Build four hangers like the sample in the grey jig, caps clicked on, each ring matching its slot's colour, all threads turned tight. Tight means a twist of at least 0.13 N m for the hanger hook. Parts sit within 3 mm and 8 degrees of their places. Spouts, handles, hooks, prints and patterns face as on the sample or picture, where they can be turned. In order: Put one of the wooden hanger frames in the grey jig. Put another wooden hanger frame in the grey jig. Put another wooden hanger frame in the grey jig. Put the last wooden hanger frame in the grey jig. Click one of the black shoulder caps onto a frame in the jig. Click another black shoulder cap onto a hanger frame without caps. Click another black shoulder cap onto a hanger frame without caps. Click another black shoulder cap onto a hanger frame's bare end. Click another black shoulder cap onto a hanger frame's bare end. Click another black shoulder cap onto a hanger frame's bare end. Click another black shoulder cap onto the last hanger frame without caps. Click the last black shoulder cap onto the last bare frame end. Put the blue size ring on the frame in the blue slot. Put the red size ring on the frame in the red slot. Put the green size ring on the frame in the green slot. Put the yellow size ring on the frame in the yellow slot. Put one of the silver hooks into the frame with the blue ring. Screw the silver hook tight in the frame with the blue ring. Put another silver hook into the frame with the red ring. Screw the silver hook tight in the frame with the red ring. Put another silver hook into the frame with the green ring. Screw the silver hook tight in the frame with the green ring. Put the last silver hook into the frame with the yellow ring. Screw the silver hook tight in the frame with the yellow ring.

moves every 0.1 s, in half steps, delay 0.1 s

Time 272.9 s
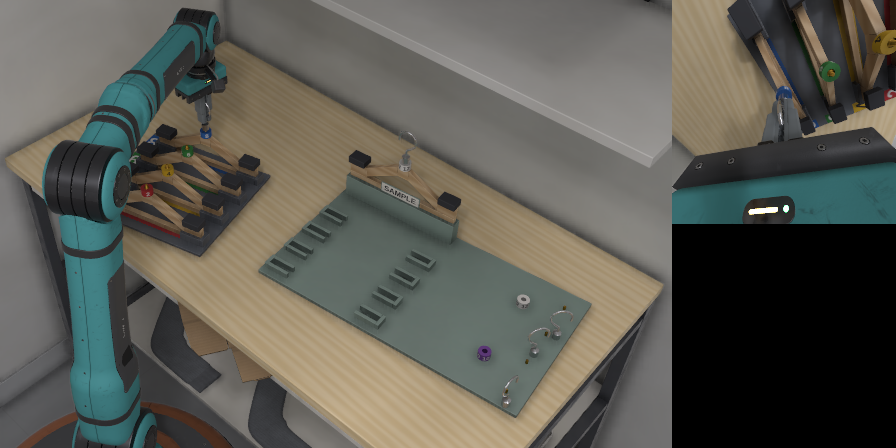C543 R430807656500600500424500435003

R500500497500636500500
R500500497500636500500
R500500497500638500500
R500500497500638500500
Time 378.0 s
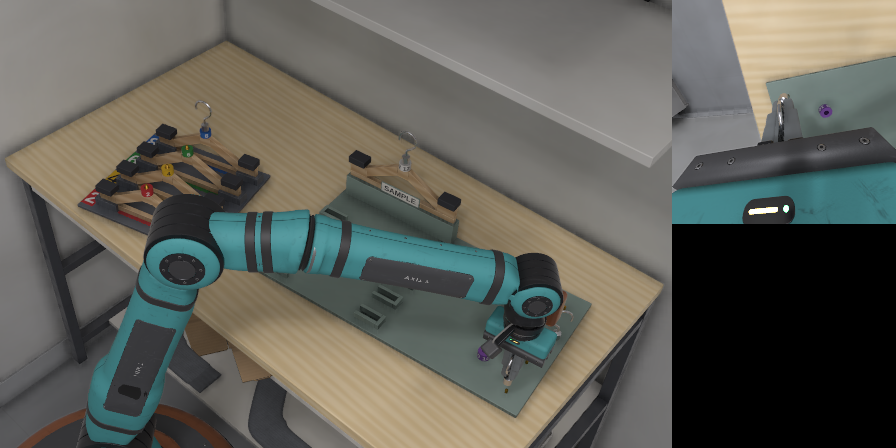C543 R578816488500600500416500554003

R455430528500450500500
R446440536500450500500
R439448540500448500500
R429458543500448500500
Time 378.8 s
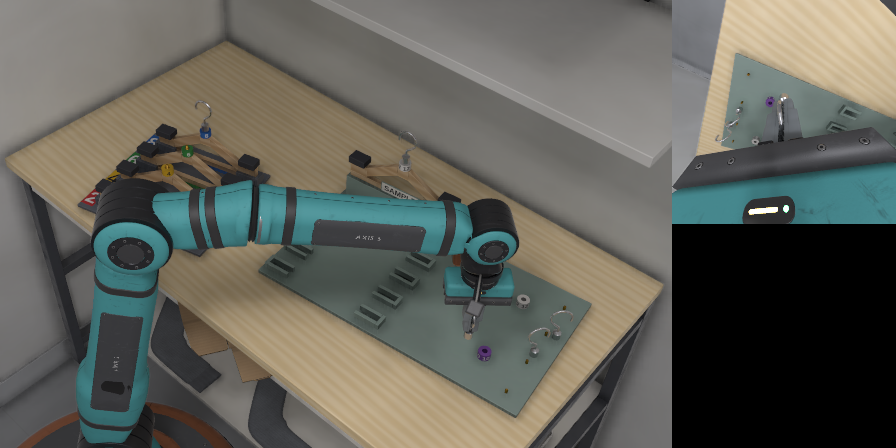C543 R559800502500600500400500499003

R399494562501448501500
R398496563501448501500
R399498565500450500500
R398498566500450500500
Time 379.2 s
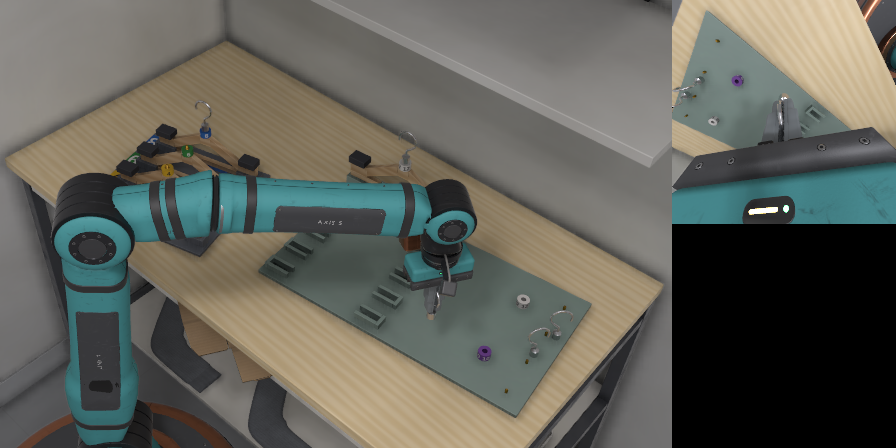C543 R543800512500600500405500469003

R398496566500450500500
R396496564501448501500
R396496564501448501500
R396498564501448501500
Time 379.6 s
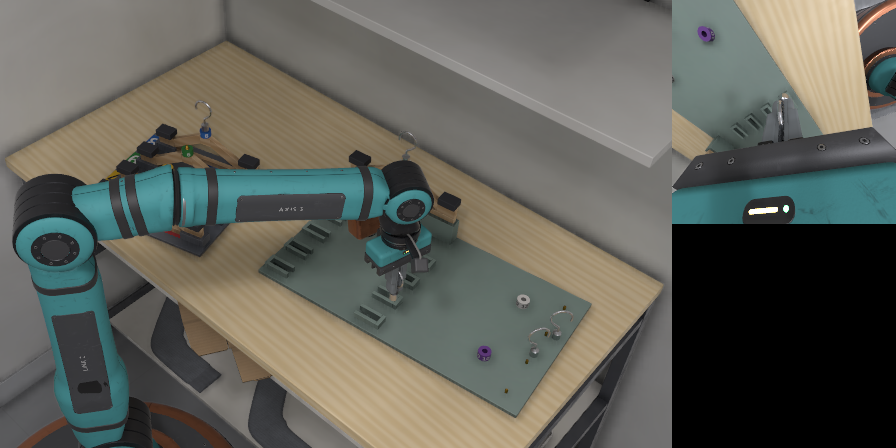C543 R526800523500600499418500443003

R398498566501450501500
R398498566501450501500
R398498566501450501500
R396496564500448500500
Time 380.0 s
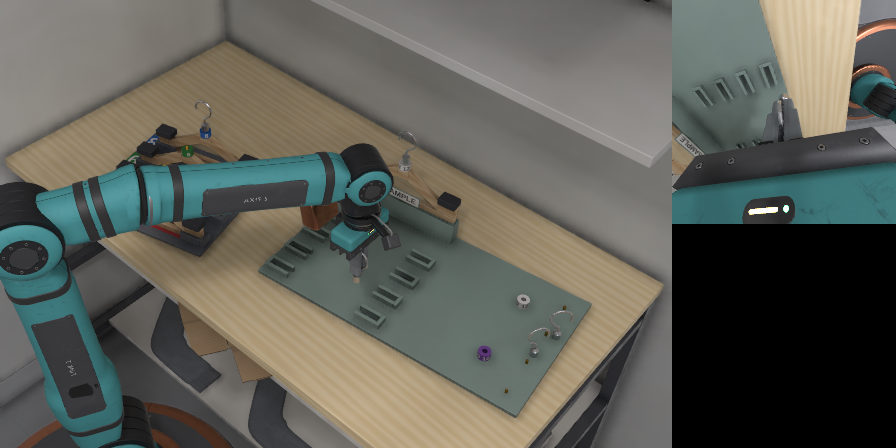C543 R510800534500600500438500422003

R396496564500448500500
R398496563501448501500
R398498563501450501500
R399498565501450501500
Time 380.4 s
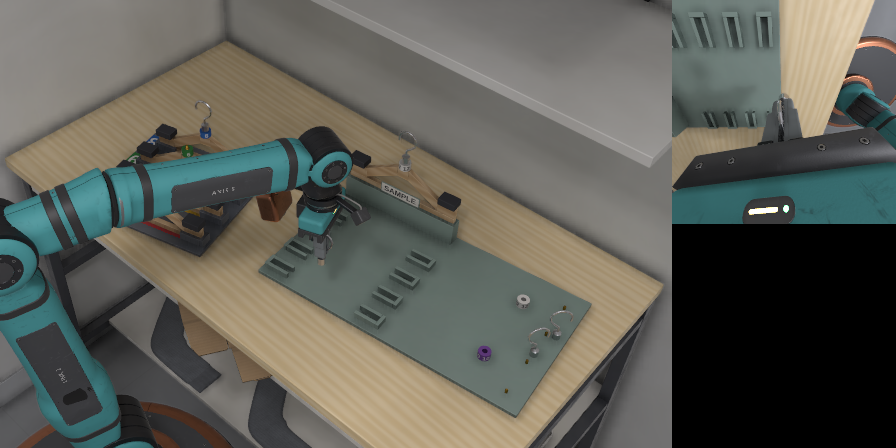C543 R493800545500600499463500407003

R398498566501450501500
R398496566501448501500
R398498566501448501500
R399498565501448501500
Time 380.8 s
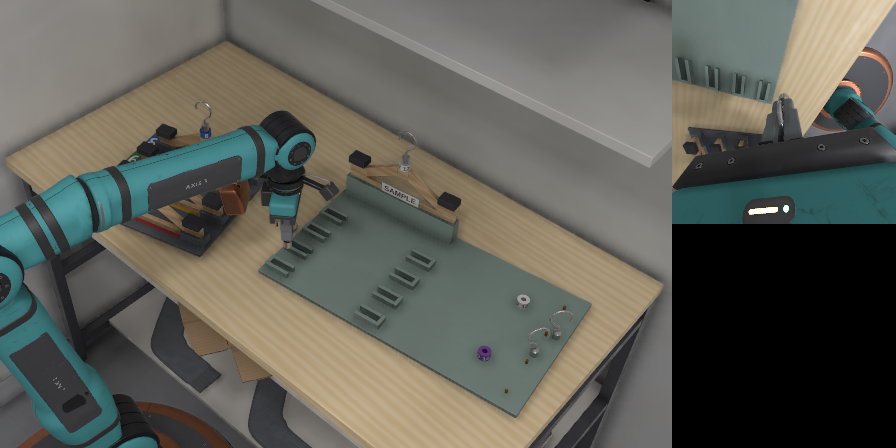C543 R477800556500600499491499400003

R399498565501450501500
R399496565501450501500
R398498566501448501500
R398498566501448501500
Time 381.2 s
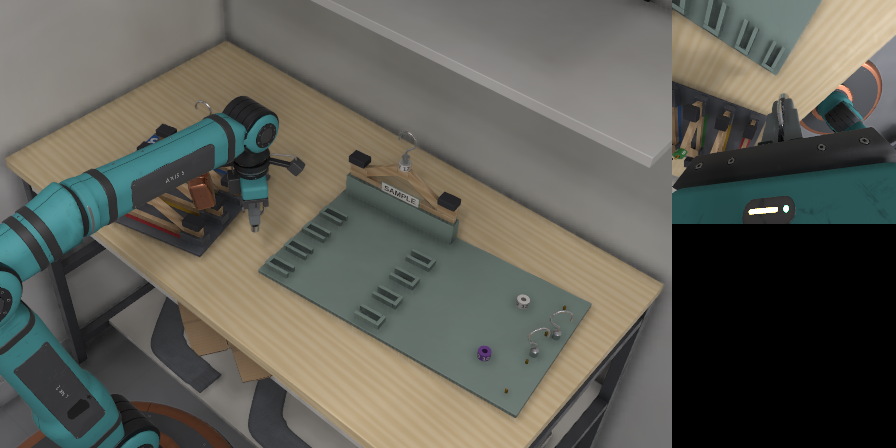C543 R461800567500600500520499402003

R398498566501448501500
R398498566501450501500
R398498566501448501500
R398498566501448501500
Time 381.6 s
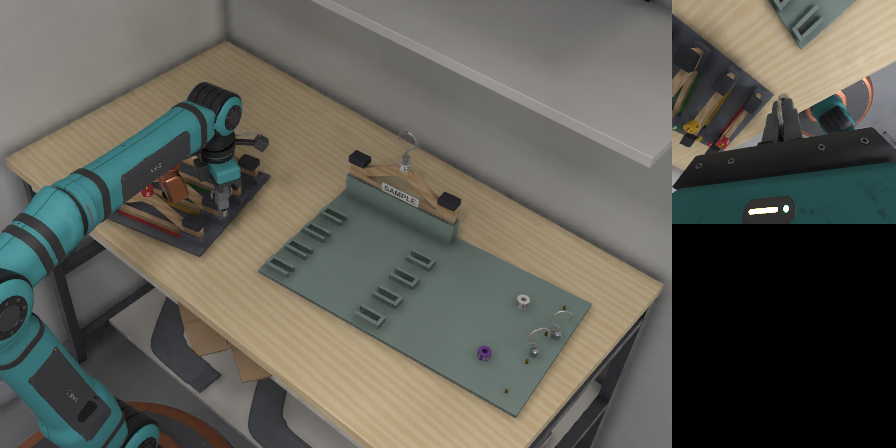C543 R444800578501600500548499412003

R398496566501448501500
R398496566501450501500
R398496566501450501500
R398498566500448500500
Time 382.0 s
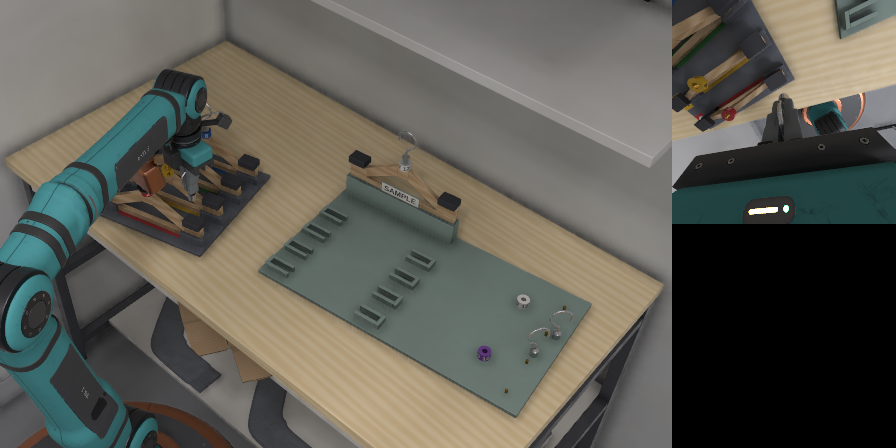C543 R428799589501600500572500430003

R401498566500448500500
R402498565500450503500
R408498559500454503500
R425498549501462501500
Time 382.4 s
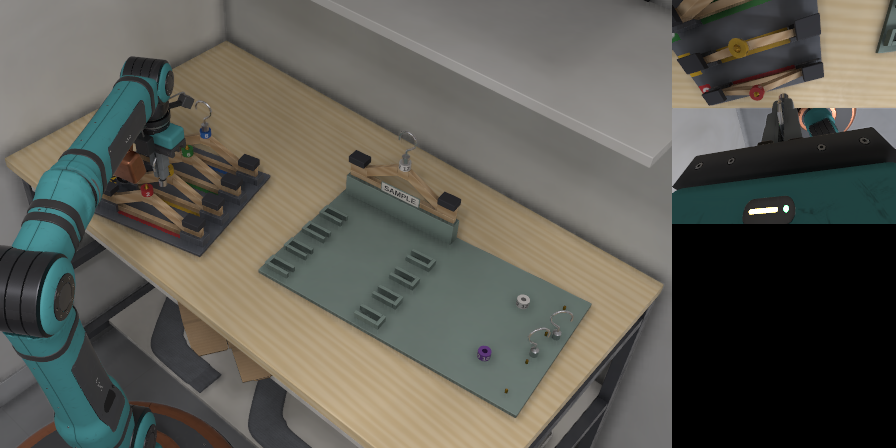C543 R412800600501600500589499454003

R446498536501474501500
R469496520501484501500
R484498509
hold
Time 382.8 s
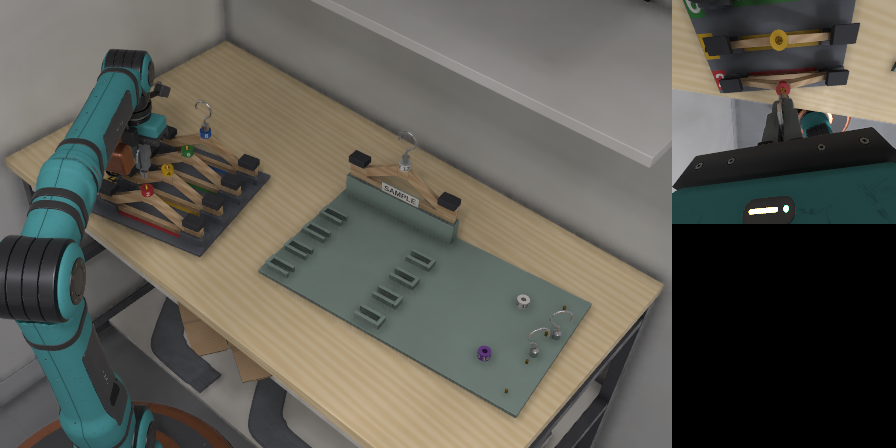C543 R403800606500600500595500468003

hold
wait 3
R503498497
hold
hold
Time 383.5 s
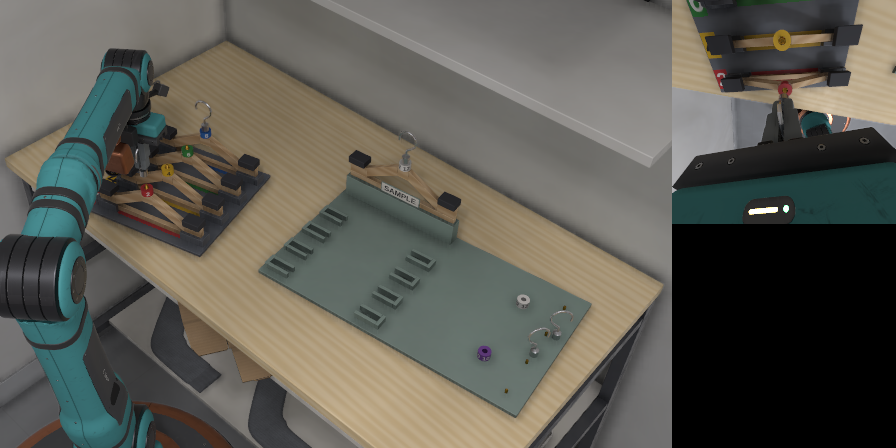C543 R403800606500600500595500468003

hold
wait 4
R500510497
R502522496
R502530496
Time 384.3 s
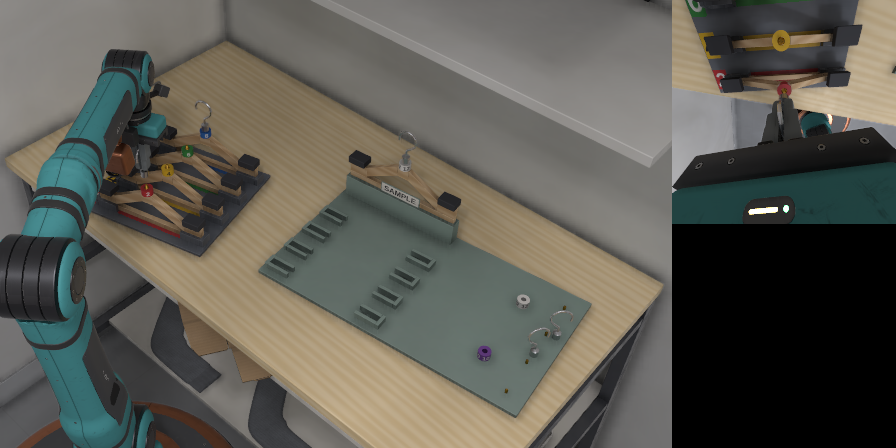C543 R403800606500600500595500468003

R502532496
R500526497
R499520499
R499516499
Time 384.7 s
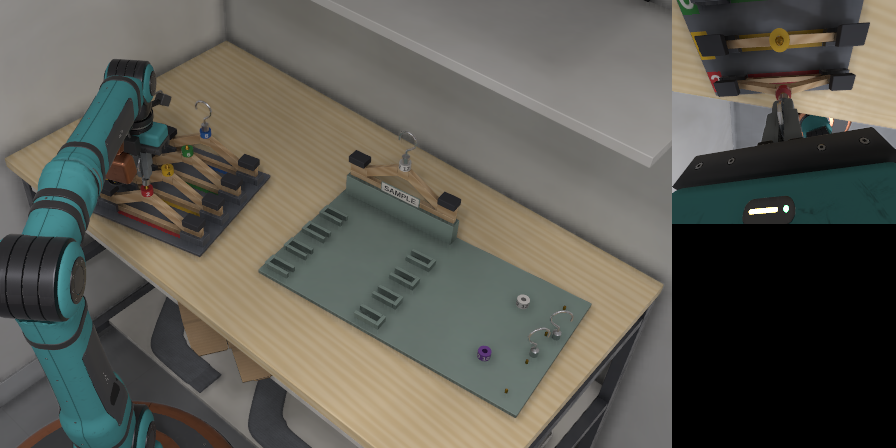C543 R403806606500600500595500468003

R499512499
hold
hold
hold
R501504499500544500500
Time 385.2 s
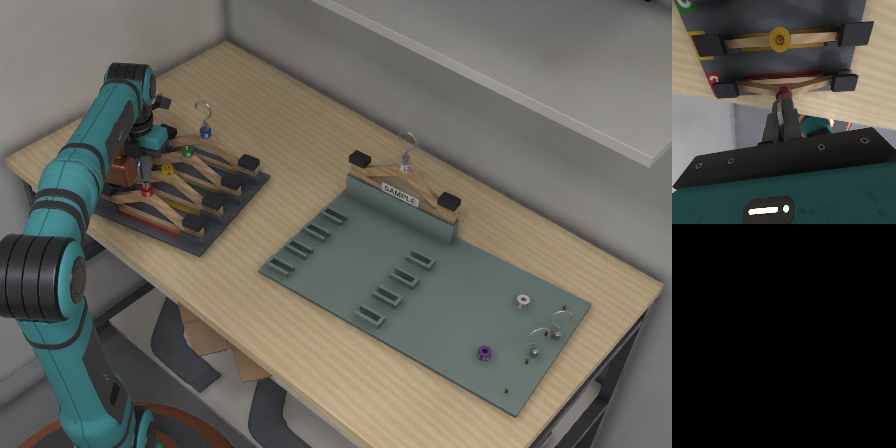C543 R403807606500600500595500468003

R500502497500588500500
R500502497500622500500
R500502497500632500500
R500502497500636500500
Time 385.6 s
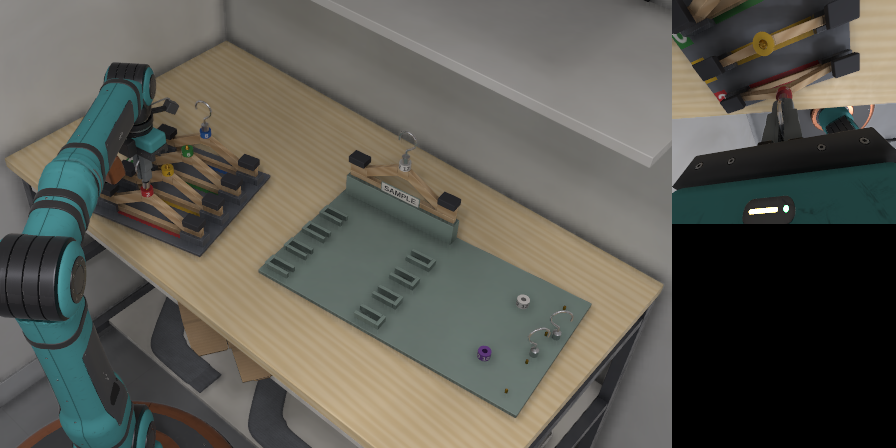C543 R403807606500600500577500436003

R501502499500638500500
R501502499500638500500
R501502499500638500500
R500502497500638500500
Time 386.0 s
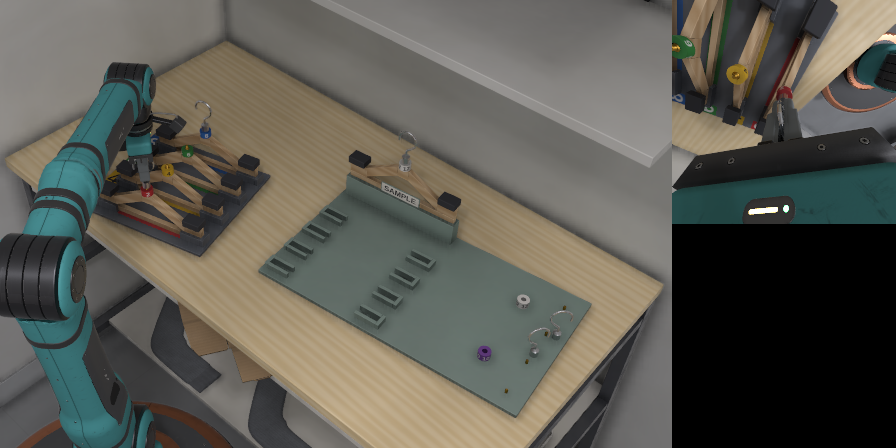C543 R403807606500600500510500401003

R500502497501638499500
R500502497501638499500
R500502497501638499500
R500502497500640500500
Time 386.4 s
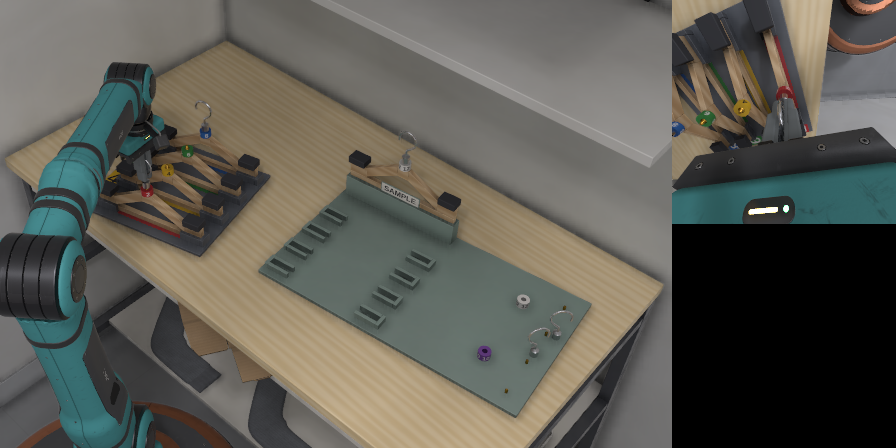C543 R403807606500600500437500422003

R500502497500640500500
R500502497501638499500
R500502497501638499500
R500502497501638499500
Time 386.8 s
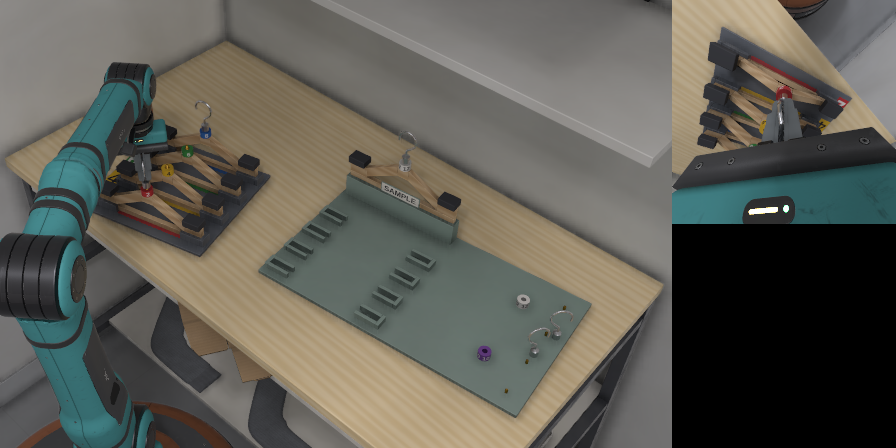C543 R403807606500600500401500489003

R501502499500638500500
R501502499500638500500
R501502499500638500500
R500502497500640500500
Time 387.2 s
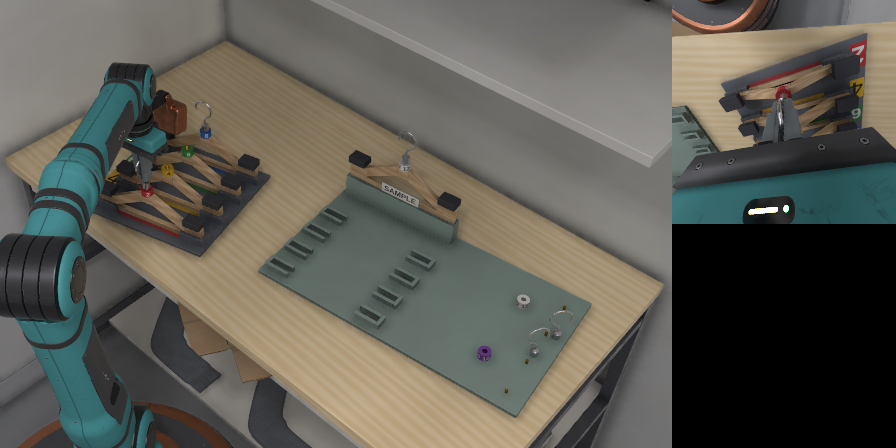C543 R403807606500600500422500562003

R500502497501640499500
R500502497500638500500
R500502497500638500500
R501502499500638500500
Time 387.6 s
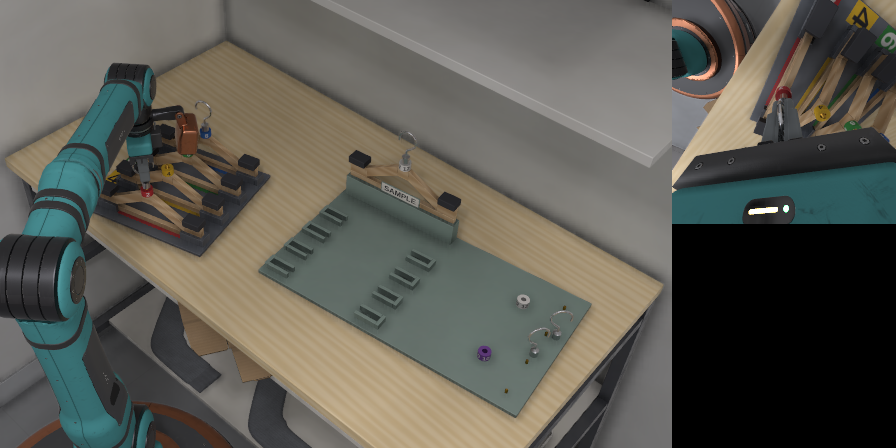C543 R403807606500600500489500599003

R501502499500638500500
R501502499500638500500
R501502499500638500500
R500502497500638500500
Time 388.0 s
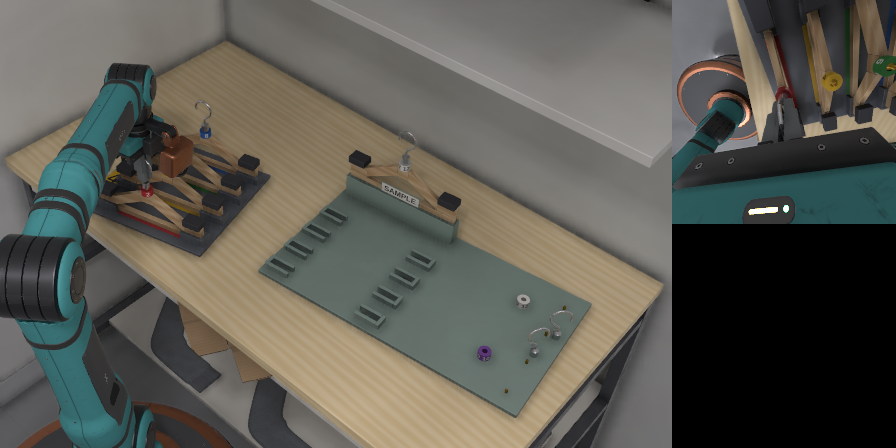C543 R403807606500600500562500579003

R500502497500632500540
R500502497500596500540
R501502499500554500540
R499500499500520500529
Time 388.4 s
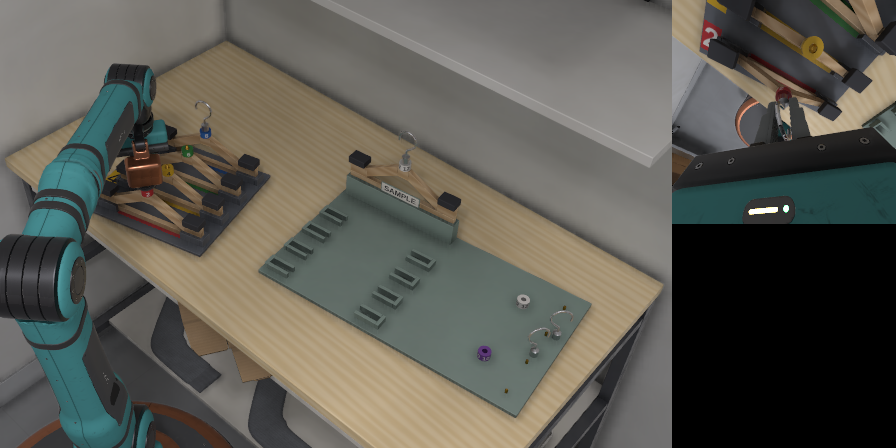C543 R403808606500600500598500518027

R499498499
hold
R500496497500494500500
R500496497500456500500
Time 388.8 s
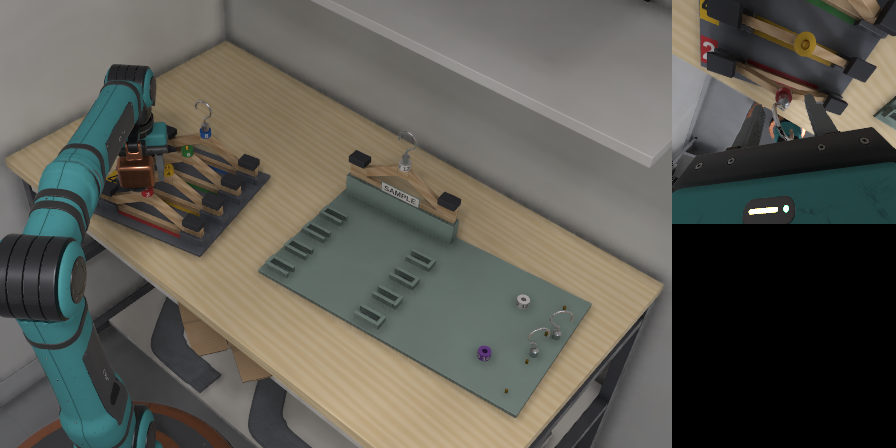C543 R403808606500600500600500509056

R500496497500414500500
R500496497500382500500
R500496500500368500500
R500496500500362500500
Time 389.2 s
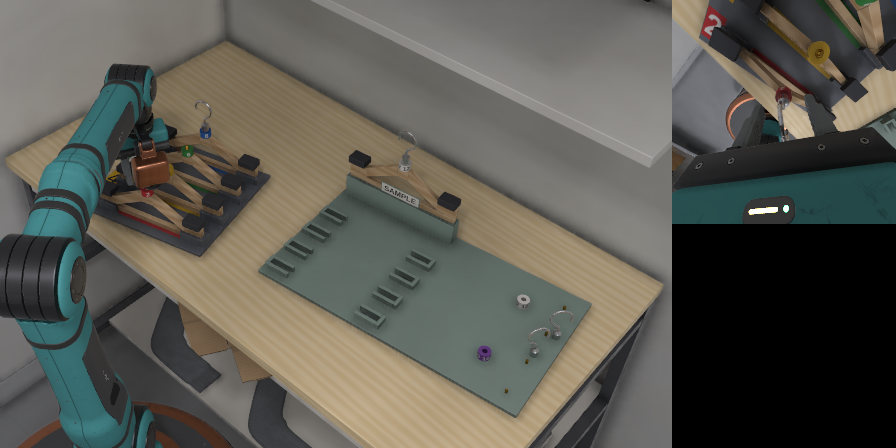C543 R403808606500600500589500545056

R499498499500360500500
R500498497501360499500
R500498497501362499500
R500498497501362499500
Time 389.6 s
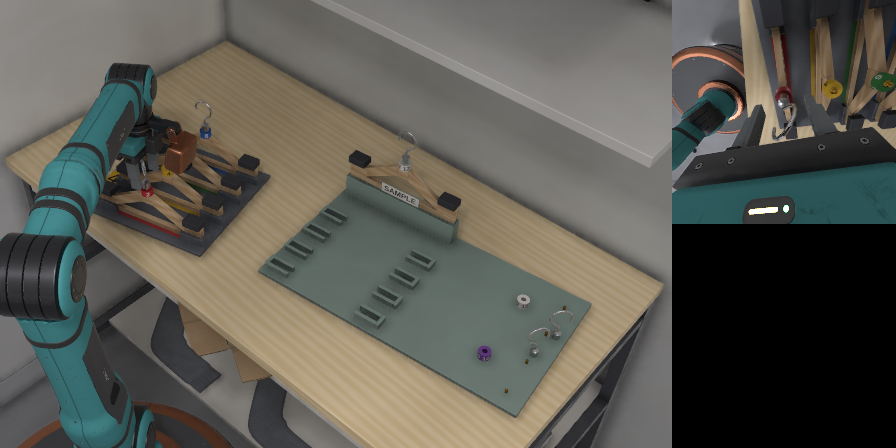C543 R403808606500600500531500595056

R499498499500362500500
R499498499500362500500
R500498497500362500500
R500498497500362500500
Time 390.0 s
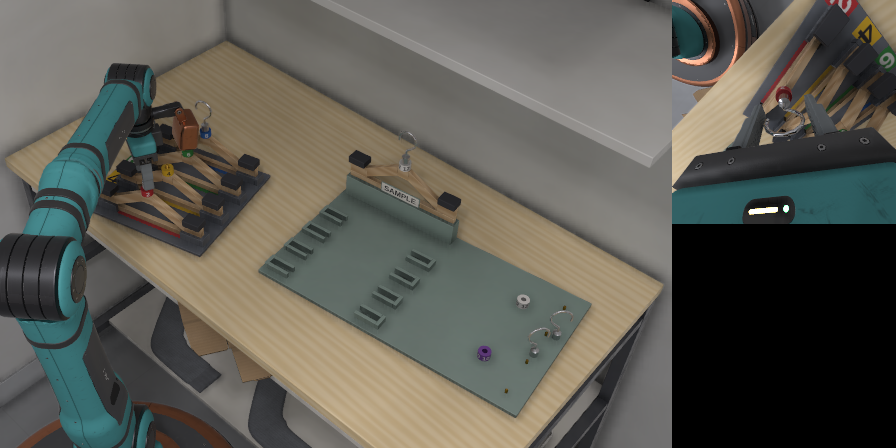C543 R403808606500600500454500589056

R500498497500362500500
R499498499500360500500
R499498499500360500500
R500498497501362501500
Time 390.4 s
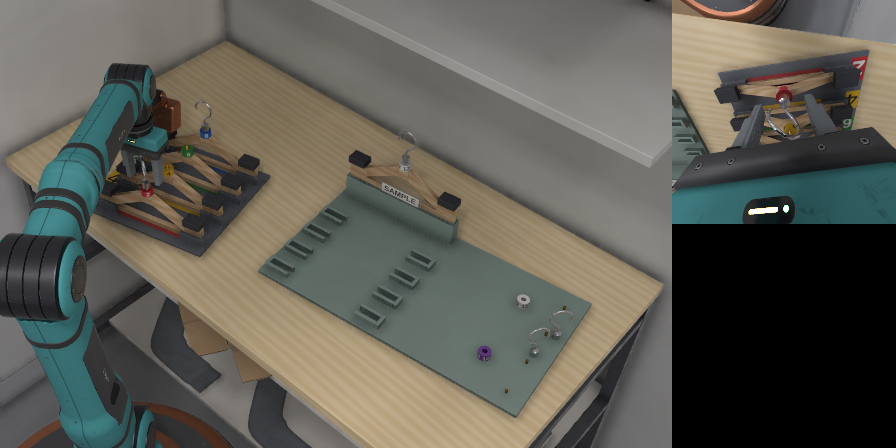C543 R403808606500600500405501530056

R501498499501362501500
R501498499500362500500
R501498499500362500500
R499498499500362500500
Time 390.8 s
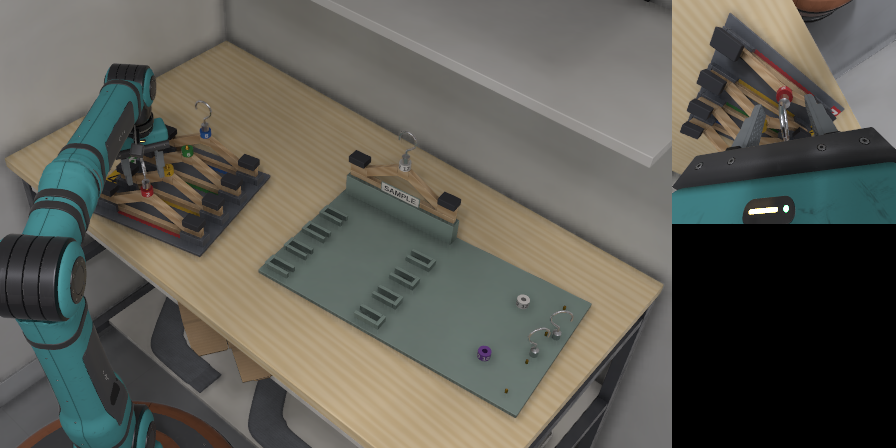C543 R403808606500600500412500453056

R500498497500362500500
R500498497500360500500
R500498497500360500500
R499498499500360500500
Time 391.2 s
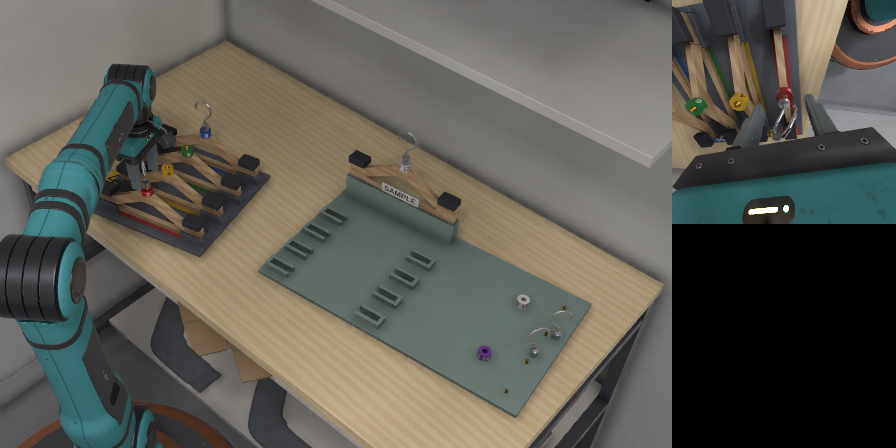C543 R403808606500600500471501404056

R499498499499362499500
R499498499499362499500
R499498499499362499500
R500498497500362500500
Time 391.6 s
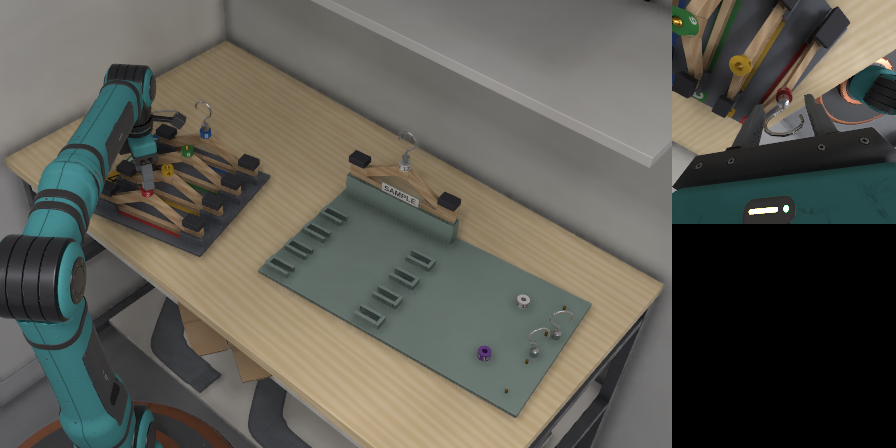C543 R403808606500600500548500412056

R500498497500368500500
R501498499500406500500
R500498500499448499500
hold
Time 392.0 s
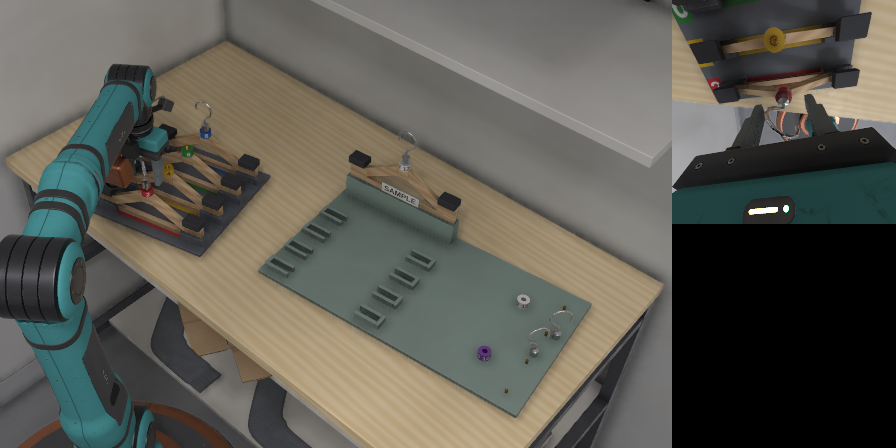C543 R403808605500600501594500466056

R499498499500494500460
R500496497500498500460
R500496497500500500460
R500498497500500500474
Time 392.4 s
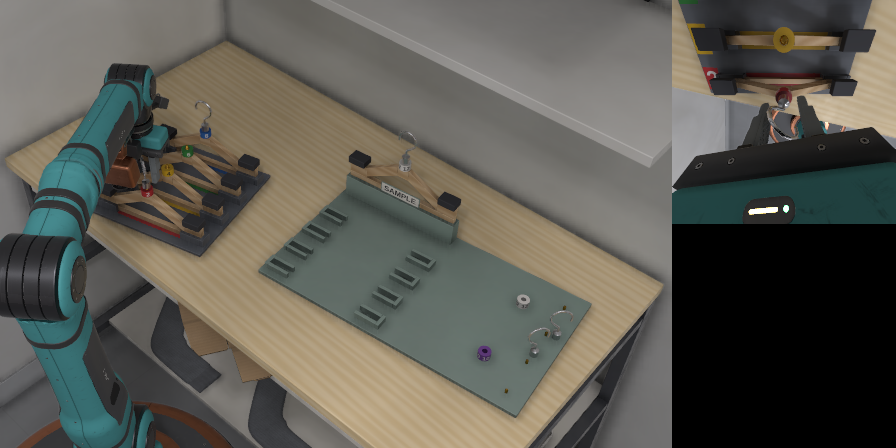C543 R403808606500600500597500475026

hold
hold
hold
hold
R500500497500544500500
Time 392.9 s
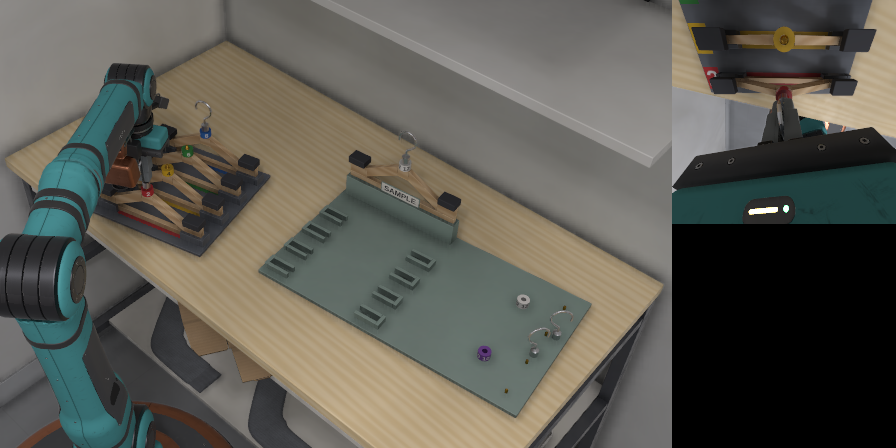C543 R403808606500600500597500475003

R500500497500588500500
R500500497500624500500
R501500499500636500500
R501500499500638500500
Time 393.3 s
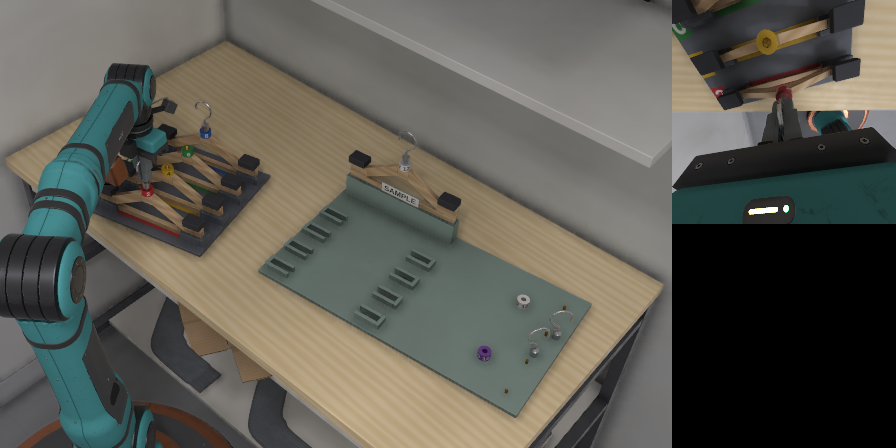C543 R403808606500600500581500441003

R501500499500638500500
R502500496500640500500
R502500496501640499500
R502500496501640499500
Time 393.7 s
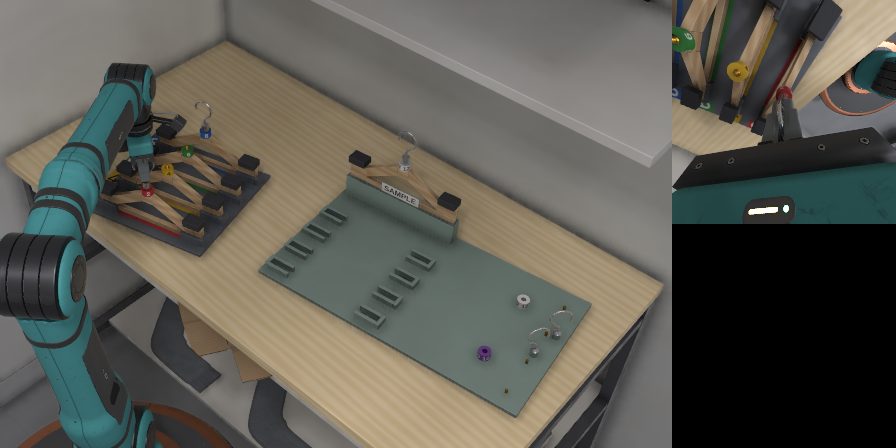C543 R403808606500600500516500401003

R503502497501640499500
R503502497500640500500
R503502497500640500500
R502502496500640500500
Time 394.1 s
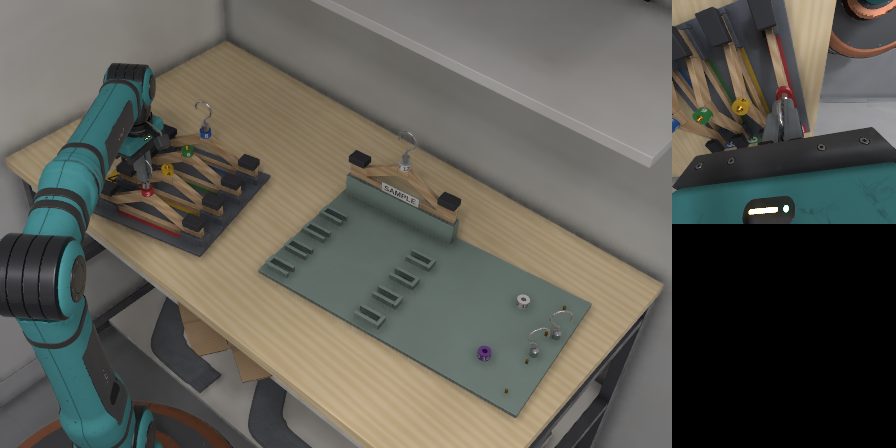C543 R403808606500600500441500419003

R502502496501640499500
R502502496501640499500
R502502496500640500500
R502502496500640500500
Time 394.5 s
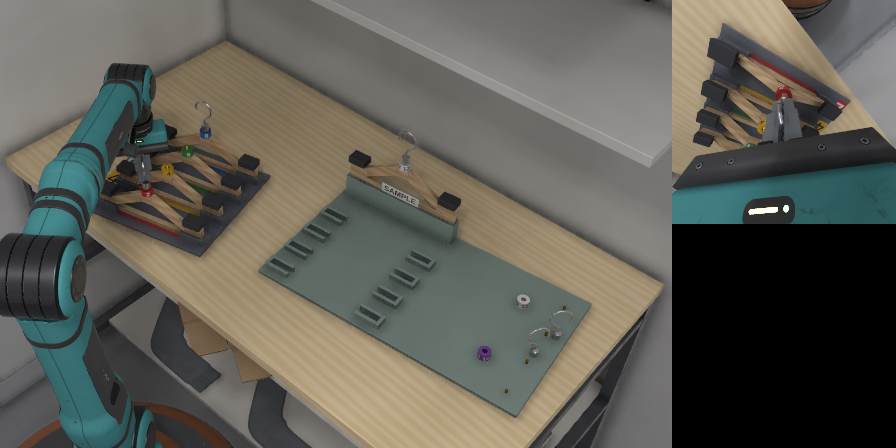C543 R403808606500600500401500485003

R502502496500640500500
R500502497500640500500
R500502497500640500500
R500502497500640500500
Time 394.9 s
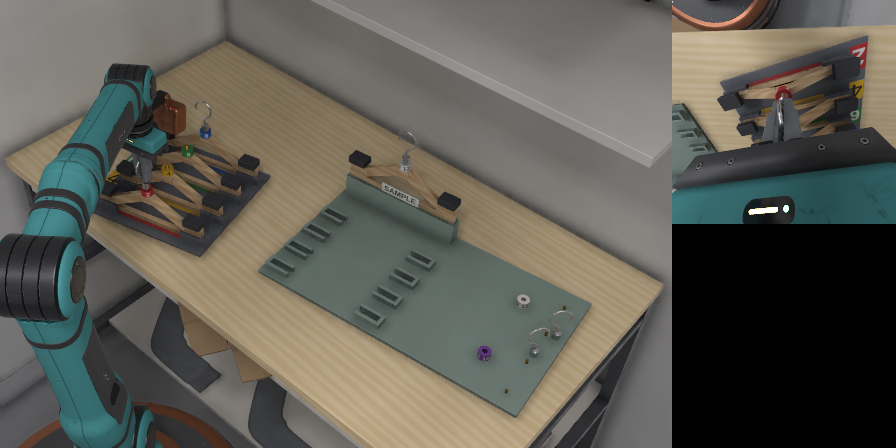C543 R403808606500600500420500560003

R500502497500640500500
R500502497500640500500
R500502497500640500500
R499502499500640500500
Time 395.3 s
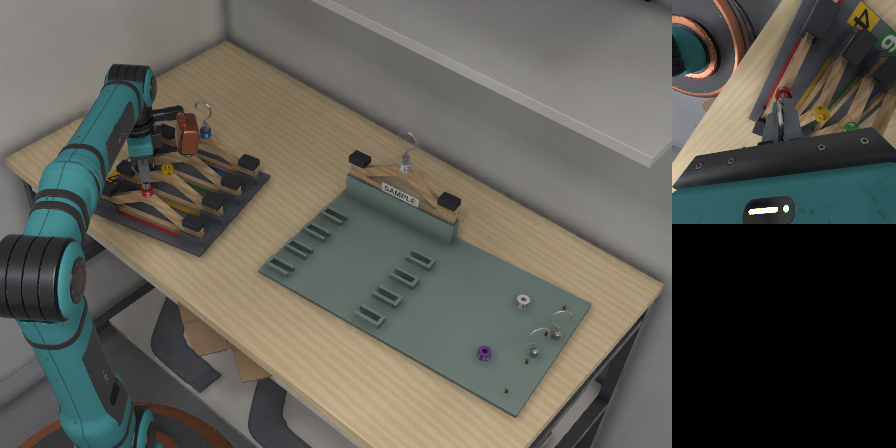C543 R403808606500600500487500599003

R500502500500640500500
R500502500500640500500
R500502500500640500500
R499502499500640500500
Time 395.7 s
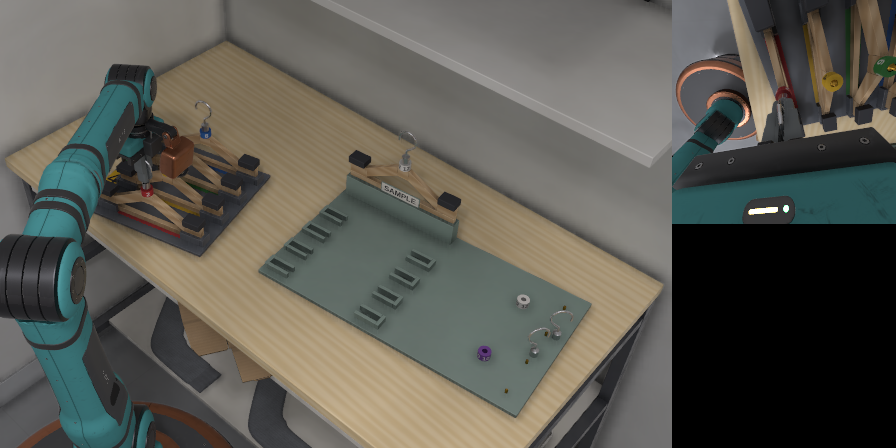C543 R403808606500600500561500579003

R499502499500632500540
R499502499500596500540
R500502500500554500540
R500498497500522500529
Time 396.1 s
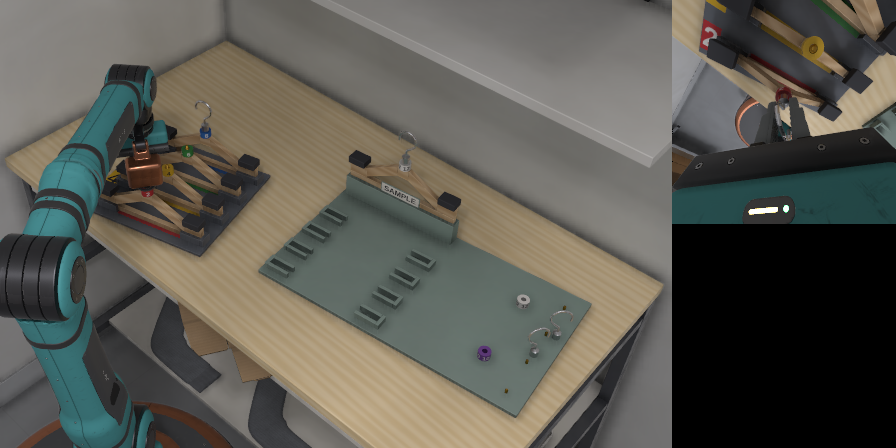C543 R403808606500600500598500518027

R500496497500506500500
hold
R500498497500492500500
R499498499500456500500
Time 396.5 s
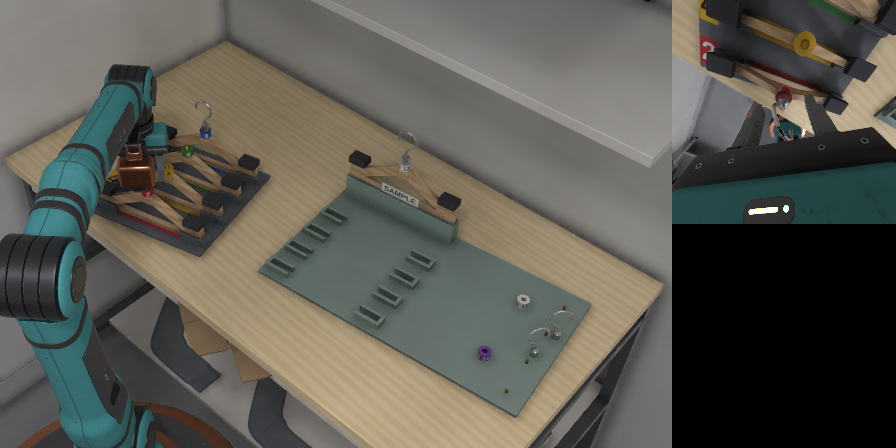C543 R403808606500600500600500509056

R499496499500414500500
R499496499500382500500
R500496497500368500500
R500496497501362499500
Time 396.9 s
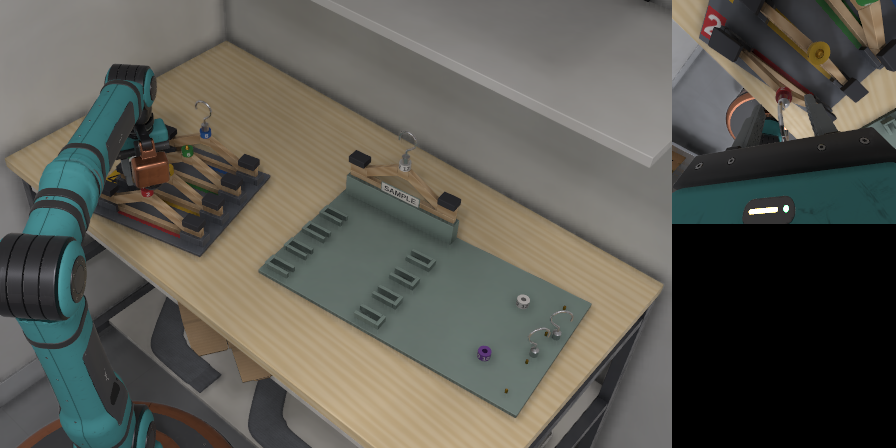C543 R403808606500600500589500545056

R501498499501360499500
R499498499501360499500
R499498499500362500500
R499498499500362500500
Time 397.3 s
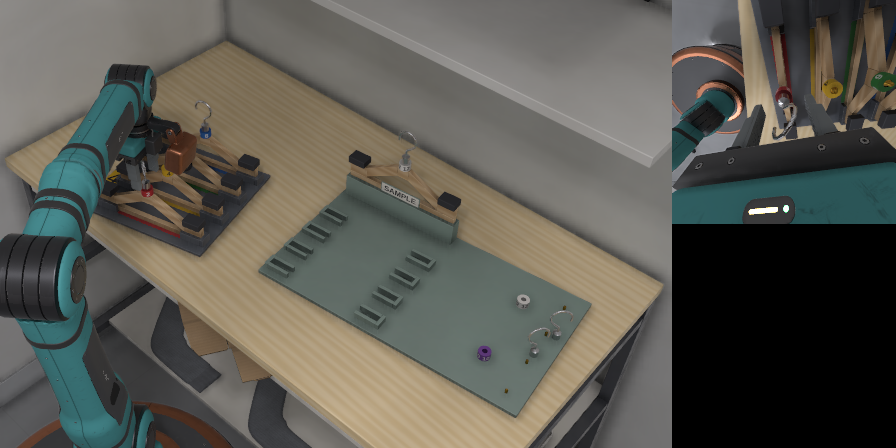C543 R403808606500600500531500595056

R500498497500362500500
R500498497500362500500
R500498497500362500500
R500498497500362500500
